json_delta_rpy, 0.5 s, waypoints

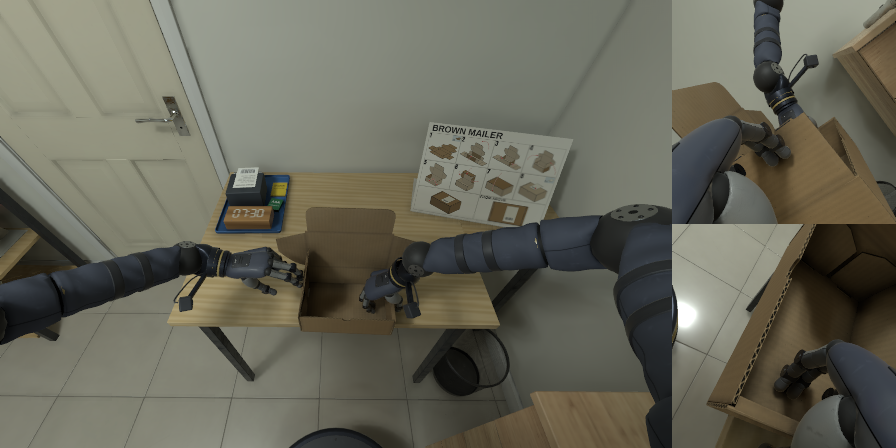R 458 -127 25, -3 -28 -96, 18 94 -28, 48, tips 15 14 124, 23 77 125, 6 78 126, -10 40 66, -21 39 59. L 462 119 130, 0 -61 -79, 0 79 -61, 70, tips 15 -4 124, 24 -89 125, 6 -89 125, -10 -40 67, -21 -39 60. Base. Head 0 48. Camera 124 -1 718, 67 0 -74, 0 -100 0

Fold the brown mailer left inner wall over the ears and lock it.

{"right": {"position": {"x": -0.5, "y": -2.6, "z": -16.9}, "rotation": {"roll": -1.8, "pitch": 0.1, "yaw": -0.2}, "grip": 0.61, "thumb": {"thumb_x": 1.0, "thumb_y": 4.3, "thumb_z": 0.2}, "index": {"index_x": 1.1, "index_y": 24.7, "index_z": -0.7}, "middle": {"middle_x": 1.0, "middle_y": 4.1, "middle_z": -0.2}, "ring": {"ring_x": -0.1, "ring_y": -0.1, "ring_z": 0.0}, "little": {"little_x": 0.3, "little_y": 0.0, "little_z": 0.0}}, "left": {"position": {"x": 2.8, "y": -56.6, "z": -34.3}, "rotation": {"roll": -0.1, "pitch": 0.1, "yaw": 0.0}, "thumb": {"thumb_x": 0.1, "thumb_y": -0.4, "thumb_z": 0.7}, "index": {"index_x": 0.2, "index_y": -1.7, "index_z": -0.4}, "middle": {"middle_x": 0.0, "middle_y": 0.4, "middle_z": 0.2}, "ring": {"ring_x": -0.4, "ring_y": 0.0, "ring_z": -0.7}, "little": {"little_x": -0.1, "little_y": 0.0, "little_z": -0.6}}, "base": {"forward": -0.1, "left": 0.0, "turn_left": 0.0}, "head": {"pan": -0.1, "tilt": 0.1}}
